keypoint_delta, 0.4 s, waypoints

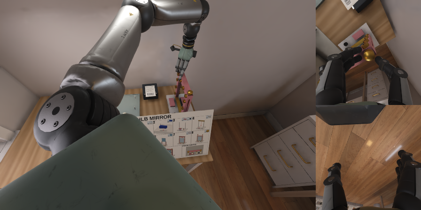R 261 1115 -313, 8 99 -9, 73 1 69, 126, tips 0 -79 143, 23 77 145, 0 78 144, -23 78 145. L 157 469 632, 0 100 0, 53 0 85, 31, tips 0 26 145, 23 -24 146, 0 -24 146, -23 -102 129. Base. Head 49 53. Camera 1526, 0 80 60, 100 0 0

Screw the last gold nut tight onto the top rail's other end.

R500500500t500499499i500500500m500500500r500500500 L502500506454499501543499501t500500500i500500500m500500500r500501501 B500500500 E500500
